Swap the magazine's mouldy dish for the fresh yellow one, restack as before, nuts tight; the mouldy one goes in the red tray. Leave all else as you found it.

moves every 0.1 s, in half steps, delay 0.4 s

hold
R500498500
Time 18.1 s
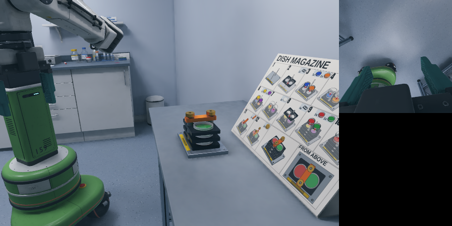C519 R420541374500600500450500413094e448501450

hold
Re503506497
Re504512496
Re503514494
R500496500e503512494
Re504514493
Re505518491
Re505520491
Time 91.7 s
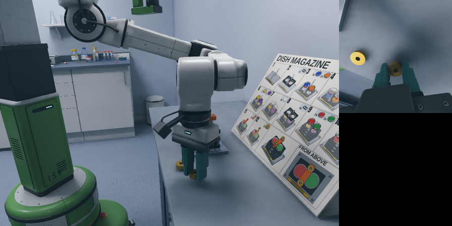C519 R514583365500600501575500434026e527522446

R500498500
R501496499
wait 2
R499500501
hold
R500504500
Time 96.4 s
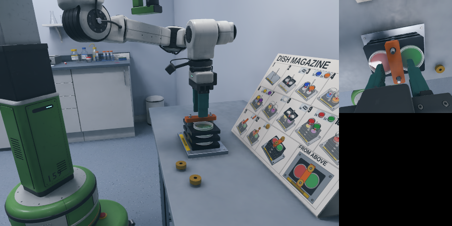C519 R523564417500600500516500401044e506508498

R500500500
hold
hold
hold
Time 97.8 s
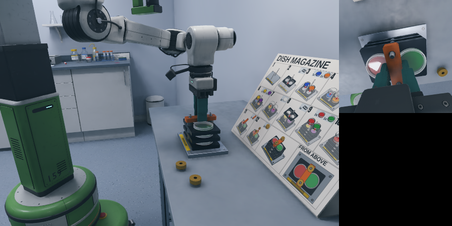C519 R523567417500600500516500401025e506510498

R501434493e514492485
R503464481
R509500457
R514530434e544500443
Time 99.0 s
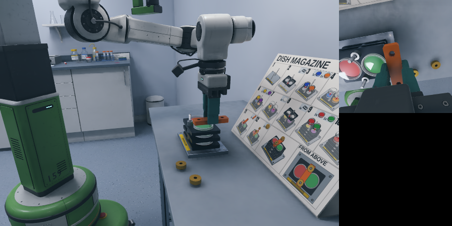C519 R528563395500600501516501401025e521510477

R502530491
hold
hold
hold
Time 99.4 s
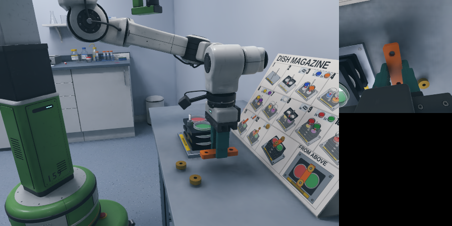C519 R531580381500600501516501401025e524518463

R500508500
R500516500
R500516500
R499510499500500500521
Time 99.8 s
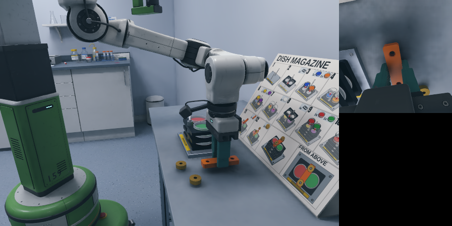C519 R531584380500600500516500401025e524521462

R500506500
R500502500
hold
hold
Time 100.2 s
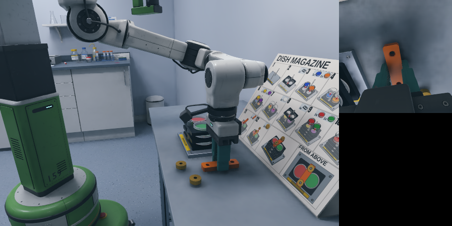C519 R532587380500600500516500401025e523522462

hold
hold
hold
hold
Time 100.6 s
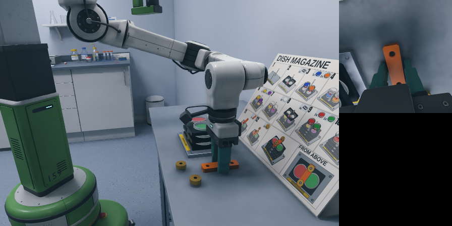C519 R532587380500600500516500401039e523523462

hold
R499476501500502500500
R497448506500508500500
R495418523500528500500e508446527
R492402544500554500500e503430544
R485404567500582500500e490430567
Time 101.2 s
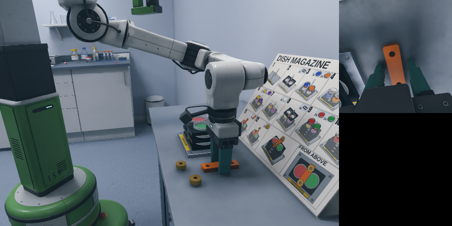C519 R531587380500600500516500401046e523523462

R481418583501602501540e477438582
R480440587501608501540e464466584
R481458586501606501540e455492581
R480478584501604501540e450502579
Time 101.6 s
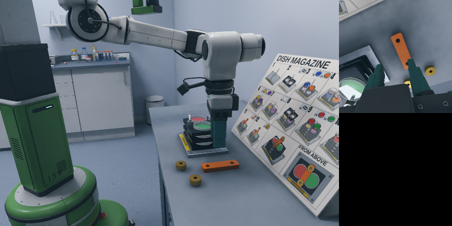C519 R530569387501600500487500401046e524512468

R481492580501598501540e447508573
R486510560500574500540e453518554
R492526536500546500500
R496524516501522501500
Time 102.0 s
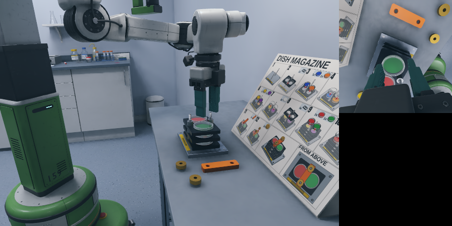C519 R526557406501600500420500440049e517504485

hold
hold
R500500500500500500500
hold
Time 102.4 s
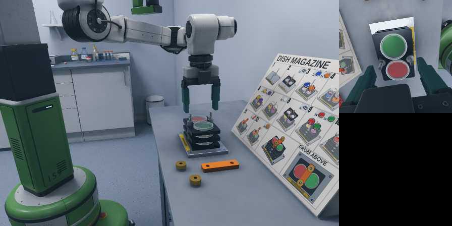C519 R523560417500600500401500483085e507508497

hold
R499512501
R499528501
R500540500
R500542500
R500538500
